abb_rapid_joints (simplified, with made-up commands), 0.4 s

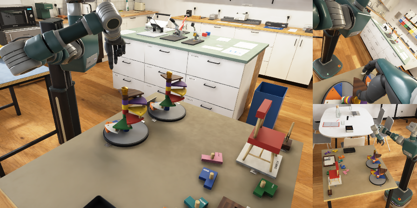R joints 139 77 -111 106 -37 99 116, 351 -266 332, 1 0 -100, -25 97 0, 52, tips 15 13 124, 23 80 125, 6 80 126, -10 40 66, -21 39 59. Torso joints 683. Base. Camera 702 -1095 623, -16 86 -48, 98 21 4
MoveAbsJ [139.3,77.1,-111.3,106.4,-36.5,98.5,116.3], v10, fine, tool0;
g_MoveTo 52.5;
Set_thumb [15.0,12.9,124.2];
Set_index [23.3,80.3,125.1];
Set_middle [6.0,80.4,125.6];
Set_ring [-9.6,40.0,66.0];
Set_little [-21.2,38.5,59.1];
Set_torso [683.3];
Set_base [0.0,0.0,0.0];

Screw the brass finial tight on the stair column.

Stop;
